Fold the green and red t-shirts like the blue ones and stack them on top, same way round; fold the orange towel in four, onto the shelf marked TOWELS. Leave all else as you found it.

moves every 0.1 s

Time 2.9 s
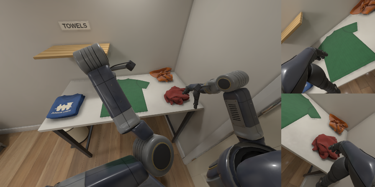C543 R571601347500600500481500598096t515488623i521606624m504606625r487607622l472604602e606603274 L465578339500600500519500402096t515512623i521394624m504394625r487393622l472396602e507576271 E489542

R499499499 L499499499
R499497499 L499498499
R499493499e500494500 L499493499e500494500
R500487499e500487499 L499487498e500487500
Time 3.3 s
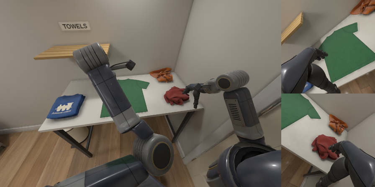C543 R571601347500600500481500598096t515488623i521606624m504606625r487607622l472604602e607603274 L465577339500600500519500402096t515512623i521394624m504394625r487393622l472396602e507576271 E489542

R500481498e500482499 L499481498e500482500
R499476498e500478502 L500477498e500478501
R499472499e501476504 L499473499e499476502
R499475499e500477502 L499476499e499478502
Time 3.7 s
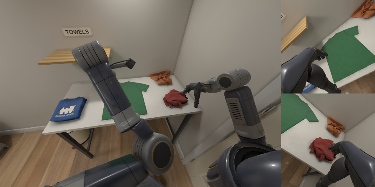C543 R571599347500600500481500598096t515488623i521606624m504606625r487607622l472604602e607603275 L465576339500600500519500402096t515512623i521394624m504394625r487393622l472396602e507576272 E489542

R499478499e500478500 L499478499e500478500
R499478499e500479500 L499478499e500478500
R499478499e500479500 L499478499e500479500
R499478499e500479500 L499479499e500480500
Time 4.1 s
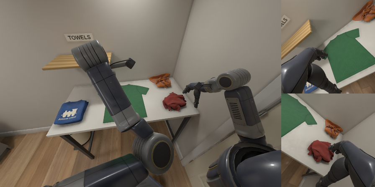C543 R571599347500600500481500598096t515488623i521606624m504606625r487607622l472604602e607602275 L465576339500600500519500402096t515512623i521394624m504394625r487393622l472396602e506576272 E489542

R499479499e500480500 L499479499e500480500
R499481498e499482499 L499481498e500481500
R499480498e499481500 L499480498e500481500
R499479499e500480500 L500480498e500481500
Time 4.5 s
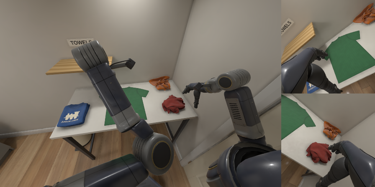C543 R571599347500600500481500598096t515488623i521606624m504606625r487607622l472604602e607603275 L465576339500600500519500402096t515512623i521394624m504394625r487393622l472396602e507576271 E489542

R499478499e500479500 L500479499e500480500
R499478499e500479500 L499478499e500479500
R500479499e500480500 L499479499e500479500
R499483499e499483498 L499483498e500483499
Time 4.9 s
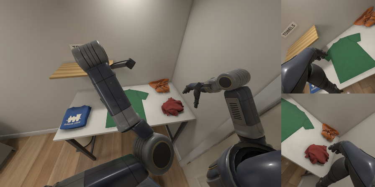C543 R571599347500600500481500598096t515488623i521606624m504606625r487607622l472604602e607602275 L465576339500600500519500402096t515512623i521394624m504394625r487393622l472396602e507576271 E489542

R499488498e498488497 L499489498e500488498
Re499494498
L499499499
hold
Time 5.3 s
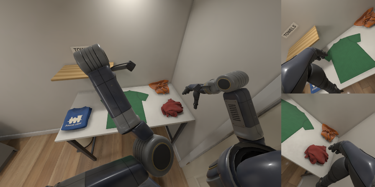C543 R571601347500600500481500598096t515488623i521606624m504606625r487607622l472604602e606603274 L465578339500600500519500402096t515512623i521394624m504394625r487393622l472396602e507576271 E489542

hold
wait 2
L498498498
L498497500501501501500
L496495502502501503500
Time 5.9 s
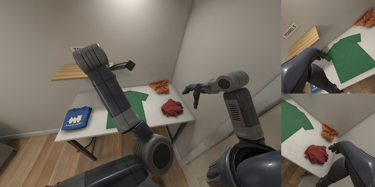C543 R571601347500600500481500598096t515488623i521606624m504606625r487607622l472604602e606603274 L465577339499600500519500402096t515512623i521394624m504394625r487393622l472396602e506576271 E489542

L495492503503502505500e495507505
L494490503504503507500e493510507
R499499499 L493489504505503509500e492512507
L493487506506504511500e490513508
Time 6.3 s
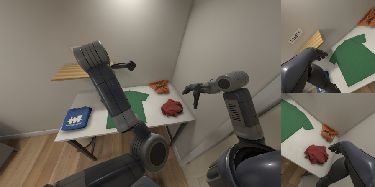C543 R571601347500600500481500598096t515488623i521606624m504606625r487607622l472604602e606603274 L462573342489599506515508401096t515512623i521394624m504394625r487393622l472396602e504579274 E489542

L494485506506505512500e488513510
L494485506506505514500e485516511
L495485507505506516500e484517511
L497485507505507518500e482517511
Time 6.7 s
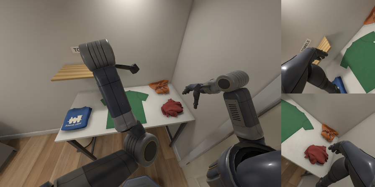C543 R571601347500600500481500598096t515488623i521606624m504606625r487607622l472604602e606603274 L459567346469594516504518402096t515512623i521394624m504394625r487393622l472396602e498586278 E489542

L500487507505508520500e480520510
L502489507503509522500e477520511
L505492507502510524500e475521510
L508497507501511525500e474522508
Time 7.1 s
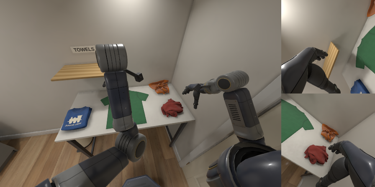C543 R571601347500600500481500598096t515488623i521606624m504606625r487607622l472604602e606603274 L460561350443578526484520403096t515512623i521394624m504394625r487393622l472396602e488595282 E489542

L511502507499512526500e472522506
L514508507497512527500e470522505
L516516507495513528500e469522503
L517524506493514529500e468522501
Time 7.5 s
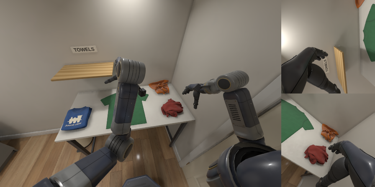C543 R571601347500600500481500598096t515488623i521606624m504606625r487607622l472604602e606603274 L465564354421551536461504408096t515512623i521394624m504394625r487393622l472396602e475605284 E489542

L518531505491514529500e468521498
L518539503489514529500e468520496
L517544501489515526500e467519495
L516544501491516517500e465516496
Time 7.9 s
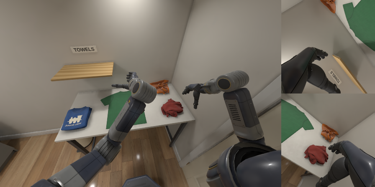C543 R571601347500600500481500598096t515488623i521606624m504606625r487607622l472604602e606603274 L473579356415521548447470420096t515512623i521394624m504394625r487393622l472396602e461614282 E489542

L513542501494516505500e462511497
L505543498494513496500e458509496
L497545495492511491500e457508494
L494547490490509488500e459507491
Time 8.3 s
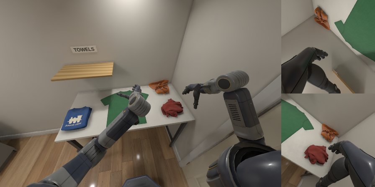C543 R571601347500600500481500598096t515488623i521606624m504606625r487607622l472604602e607603274 L477599357427527562432463436096t515512623i521394624m504394625r487393622l472396602e443618280 E489542

L494548484488507487500e462507487
L496548478486506487500e465506484
L498547473485505486500e468506482
L500545468484504485500e471506481
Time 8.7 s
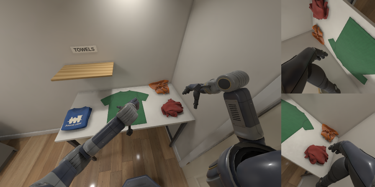C543 R571601347500600500481500598096t515488623i521606624m504606625r487607622l472604602e607603274 L476622348440552561420466451096t515512623i521394624m504394625r487393622l472396602e428622273 E489542

L502543463483503485500e474505479
L505538460482502484500e478504479
L507533458482501484500e481504479
L509527458483500485500e484504479
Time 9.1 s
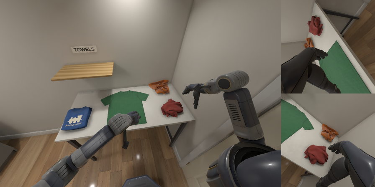C543 R571601347500600500481500598096t515488623i521606624m504606625r487607622l472604602e607603274 L479640331458578546411475461096t515512623i521394624m504394625r487393622l472396602e418624263 E489542

L510522458483500485500e487504480
L512517459484499485500e489504481
L512512461485499486500e491503482
L512507464486499487500e494502484
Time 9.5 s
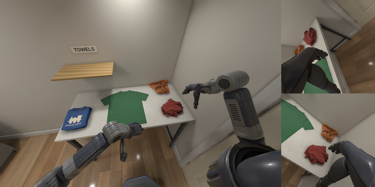C543 R571601347500600500481500598096t515488623i521606624m504606625r487607622l472604602e607603274 L485648313477594525407487465096t515512623i521394624m504394625r487393622l472396602e413626254 E489542

L511504467487499488500e495502485
L511502471489499490500e497502487
L510500475490499491500e498502490
L509498479491499492500e498501492
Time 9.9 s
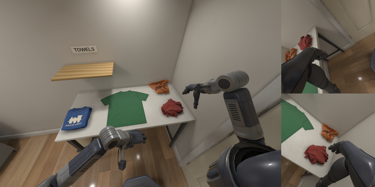C543 R571601347500600500481500598096t515488623i521606624m504606625r487607622l472604602e607603274 L491650300493599508406496465096t515512623i521394624m504394625r487393622l472396602e411627248 E489542

L507498484493499494500e499501493
L504498488495499496500e500501495
L502499492497500497500e499501497
L501499496
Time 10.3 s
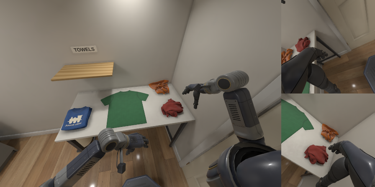C543 R571601347500600500481500598096t515488623i521606624m504606625r487607622l472604602e607603274 L494649294500600500407500464096t515512623i521394624m504394625r487393622l472396602e411627246 E489542

hold
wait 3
L499500498
hold
L499499498
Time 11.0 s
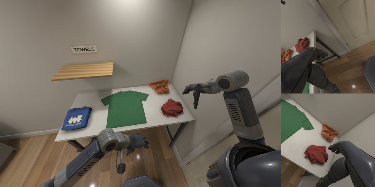C543 R571601347500600500481500598096t515488623i521606624m504606625r487607622l472604602e607603274 L494649294500600500406500465096t515512623i521394624m504394625r487393622l472396602e411627245 E489542

hold
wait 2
E505508
E518530
E533556
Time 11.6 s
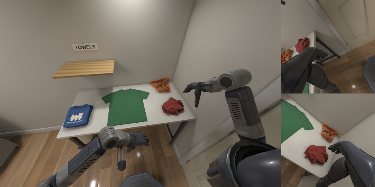C545 R574600346500600500483500599096t515488623i521606624m504606625r487607622l472604602e608602272 L495648294500600500406500467096t515512623i521394624m504394625r487393622l472396602e411627248 E491545

E541569
E535558
hold
hold
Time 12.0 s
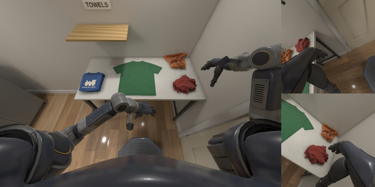C559 R589596338500600500497500600096t515488623i521606624m504606625r487607622l472604602e613597260 L505644297500600500402500480096t515512623i521394624m504394625r487393622l472396602e415622263 E499558

hold
hold
hold
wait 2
R497501499500498500500t500508501i500492501m500492500r500492500l500494503 Lt500492501i500508501m500508500r500508500l500506503
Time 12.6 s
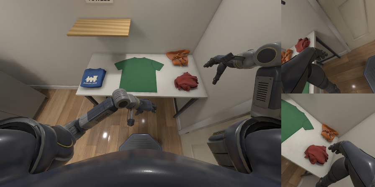C560 R591595336500600500499500600096t515488623i521605624m504606625r487607622l472604602e613597258 L506643298500600500402500482096t515512623i521395624m504394625r487393622l472396602e415622265 E500560

R495504500500496500500t500512501i500488501m500488500r500488500l500491505 L500500499t500489501i500512501m500512500r500512500l500509505
R491508502500492500500t500512501i500487501m500488500r500488500 L501500498t500488501i500513501m500512500r500512500
R487511503500488500500t500512500i500489500m500488500r500488500l501494503 L502500498t500488500i500511500m500512500r500512500l501506503
R484514504500485500500t500512500i500489500m500488500r500488500l501492503 L502499498500501500500t500488500i500512500m500512500r500512500l501508503
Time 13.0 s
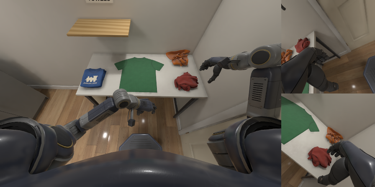C560 R587599338500600499485501599071t515503624i521589626m504591625r488591622l472595607e612599258 L507643297500600500402500482072t515497624i521411626m504409625r488409622l472405607e416622265 E500560

R483517505501483500500t500513500i500489500m500488500r500488500l501490502 L502499498500502500500t500487500i500511500m500512500r500512500l501510502
R483517505501482500500t500506500i500499500m500499500r500495500 L503500498t500494500i500501500m500501500r500506500
R482517505500482500500t501519498i500492499m500496499r500495500l500493500 L503500498500501500500t501481498i500508499m500504499r500505500l500507500
R482517505500482500500t500499500i500499500m500499500 L503500498t500501500i500501500m500501500
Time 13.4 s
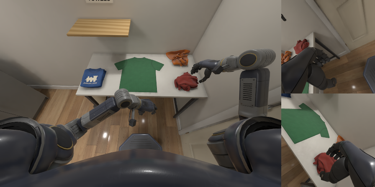C560 R580607340500600500459500591048t515519624i521580625m504583625r488582622l473583609e609603259 L508643297500600500401500485048t516481624i521420625m504417625r488419622l473417609e417622267 E500560

R482517505500482500500t501515498i500490499m500493499 L503500498500501500500t501485498i500511499m500507499
R482517505500482500500t499494500i500500501m500497500e497502505 L503499498t499506500i500499500m500503500
R482517505501482500500t500496500i500501500 L503499498500502499500i500499500
R482517505501483500500i500503500 L503500497t499508501
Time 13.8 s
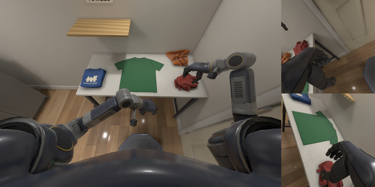C560 R572615343500600500436500576047t515517624i521579626m504579625r488580622l473582609e607604261 L510643296500600500401500487048t515484624i521421625m504421625r488420622l473418609e418622268 E500560

R482517505500483500500 L503500497500501500500
R483517505500482500500 L503499498500501500500
R483517505500482500500 L503499498
R482518505500482500500 L503500498500501500500
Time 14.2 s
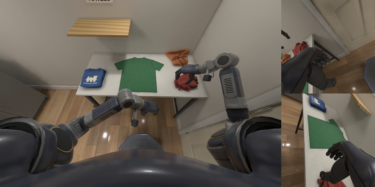C560 R565623346500600500417500556049t515515624i521579625m504579625r488580622l473582609e604605266 L512643296500600500401500488050t515486624i521421625m504421625r488420622l473418609e419622269 E500560

R482517504501483500500 L503500498500502500500
R484515504501485500500 L502500498
R487512503500487500500 L502500498
R490509502500490500500e500495510 L501499498
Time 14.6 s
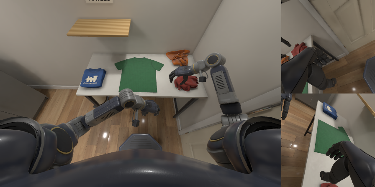C560 R559630347500600500407500537049t515515624i521579625m504579625r488580622l473582609e602605271 L513643295500600499401500489050t515486624i521421625m504421625r488420622l473418609e420622270 E500560

R494505501500494500500 L501499498
R497501500
hold
hold
hold
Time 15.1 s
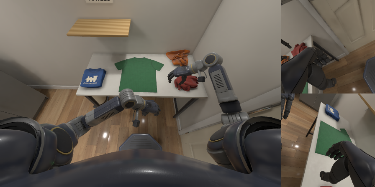C560 R558630348500600500406500534049t515515624i521579625m504579625r488580622l473582609e602604273 L513643295500600499401500489050t515486624i521421625m504421625r488420622l473418609e420622271 E500560

hold
hold
R499499498
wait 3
B502500500
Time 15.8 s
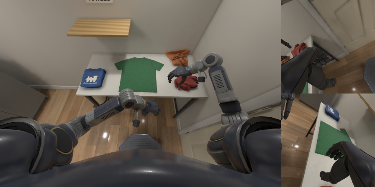C560 R558630348500600500406500534049t515515624i521579625m504579625r488580622l473582609e602604272 L513643295500600499401500489050t515486624i521421625m504421625r488420622l473418609e420622271 E500560

B509501500
L499500500500501500500 B519502500
B529502501
B537503501
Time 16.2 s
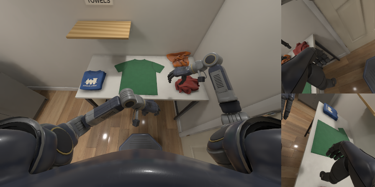C560 R558630348500600500406500534049t515515624i521579625m504579625r488580622l473582609e602604272 L513643296500600500400500490050t515486624i521421625m504421625r488420622l473418609e421622270 E500560

B544503501
B550504501
B554504501
B555504501
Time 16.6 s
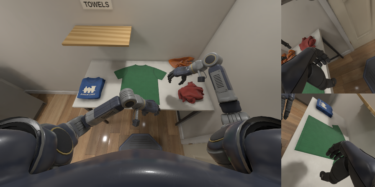C560 R558630348500600500406500534049t515515624i521579625m504579625r488580622l473582609e603604270 L513643295500600499400500490050t515486624i521421625m504421625r488420622l473418609e421622268 E500560

B555504501
B554504501
B551504501
B545504501
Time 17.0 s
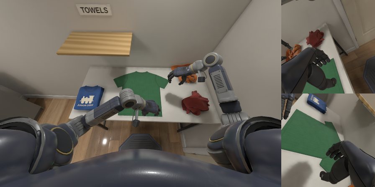C560 R558631347500600500406500534049t515515624i521579625m504579625r488580622l473582609e603604269 L513643295500600499400500490050t515486624i521421625m504421625r488420622l473418609e421622268 E500560

B538503501
B531502500
B522501500
B512501500
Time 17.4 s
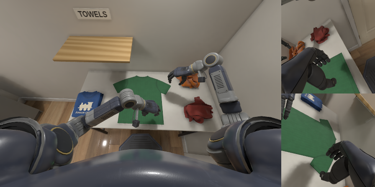C561 R558631347500600500406500534049t515515624i521579625m504579625r488580622l473582609e603604270 L513643294500600499400500490050t515486624i521421625m504421625r488420622l473418609e420622269 E500560

hold
hold
hold
hold
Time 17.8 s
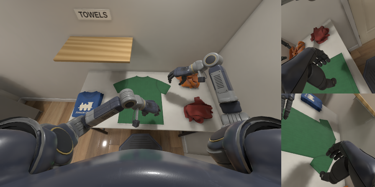C560 R558630348500600500406500534049t515515624i521579625m504579625r488580622l473582609e602604273 L513643295500600500400500490050t515486624i521421625m504421625r488420622l473418609e420622271 E500560

hold
hold
hold
hold
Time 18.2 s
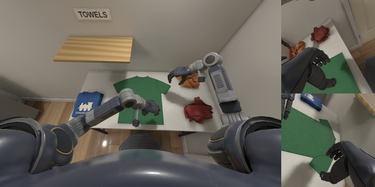C560 R558630348500600500406500534049t515515624i521579625m504579625r488580622l473582609e602604272 L513643295500600499400500490050t515486624i521421625m504421625r488420622l473418609e420622271 E500560

hold
hold
R499502502 L502501499t500498500i500501500r500503500l500503500
R498505505500499500500 L506502497500501500500t501490499i500505500m500502500
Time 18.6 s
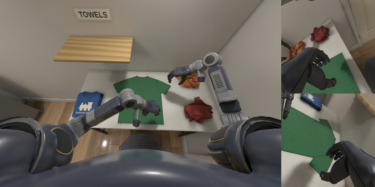C560 R558631348500600500406500534049t515515624i521579625m504579625r488580622l473582609e602604273 L514643295500600499400500490049t515485624i521421625m504421625r488421622l473419609e421622271 E500560

R496509509500498500500 L511504495t500497500i500503500
R495513513500497500500 L516506494500502500500t501491499i500505500m500502500
R495517516500496500500 L520509493500503500500t500503500i500499500
R495520518501495500500 L521511493i500499500
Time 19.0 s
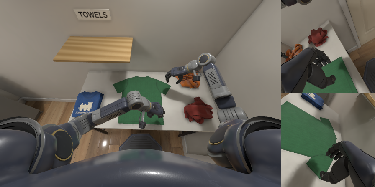C560 R556638355500600499404500529049t515515624i521579625m504579625r488580622l473582609e600604278 L522647293499600499400499494041t515479624i521425625m504423625r488423622l473421609e425622274 E500560

R495522517501495500500 L519512492501502499500
R495523514500496499500 L517513493501503499500
R496523512500496499500 L513515494500503500500
R496523511501495500500 L510515495500503500500
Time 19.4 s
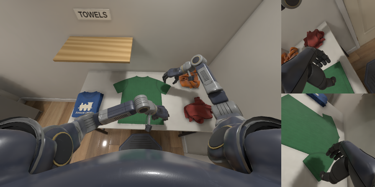C560 R554648361500600499402500522049t515515624i521579625m504579625r488580622l473582609e595603284 L529653290499600500400499498044t515483624i521424625m504423625r488423622l473421609e430622276 E500560

R497523509501496500500 L507516496
R497524506501496500500 L505517497501502499500
R497525504e492500508 L503518497
R498526503e493500507 L501520498
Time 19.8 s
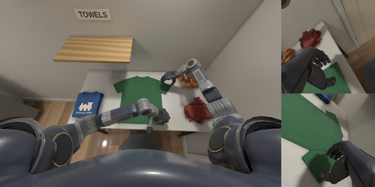C560 R553660364500600500402500517049t515515624i521579625m504579625r488580622l473582609e591603288 L531661289500600500400500500044t515483624i521424625m504423625r488423622l473421609e431624274 E500560

R499524502 L500520498
R499521501 L500517499
R498514500 L500512499
R499508500 L499508499
